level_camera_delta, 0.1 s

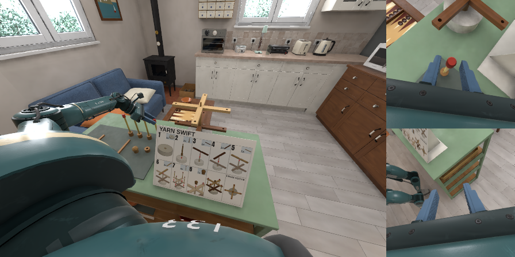R 599 276 81, -54 68 50, 69 0 73, 48. L -232 444 603, 66 73 21, 29 2 -96, 36. Base. Head 34 40. Camera 622, 0 64 77, 100 0 0

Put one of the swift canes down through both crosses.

L500500500500500500464 B500500500 E500500
